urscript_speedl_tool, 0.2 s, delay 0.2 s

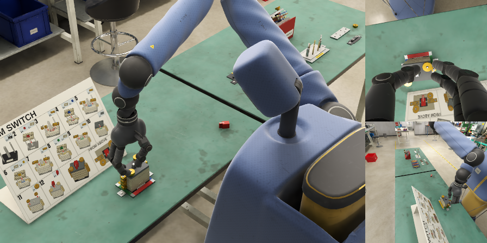R -162 1119 1207, 0 100 0, -82 0 -58, 24, tips 0 -24 177, 15 22 178, -15 22 178. Base. Camera 1236, 0 62 79, 100 0 0

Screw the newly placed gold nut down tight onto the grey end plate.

speedl(in_tool([-0.003, -0.001, 0.001, -0.02, 0.00, -1.85]), a=5)
rq_move(212)
set_thumb([0.000, 0.000, 0.000])
set_index([0.000, 0.000, 0.000])
set_middle([0.000, 0.000, 0.000])
set_base([0.000, 0.000, 0.00])
